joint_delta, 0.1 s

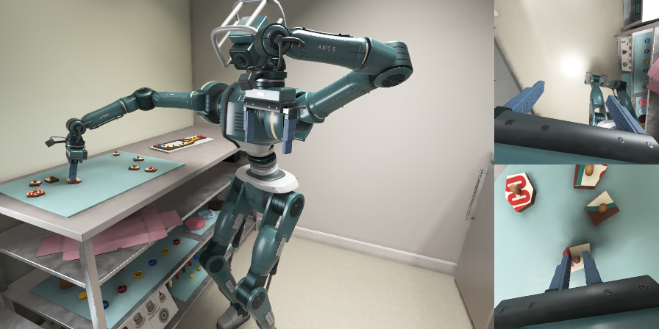R joints 93 51 -118 56 -74 58 6, 585 -475 893, 20 -1 -98, -8 -100 0, 22. L joints 9 120 11 115 126 -95 27, 318 375 1180, 0 0 -100, 0 -100 0, 110. Torso joints 415. Base. Camera 755 809 1335, -62 -71 -32, -76 65 3

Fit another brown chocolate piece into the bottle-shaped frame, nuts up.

R500500500500500500500487 B500500500
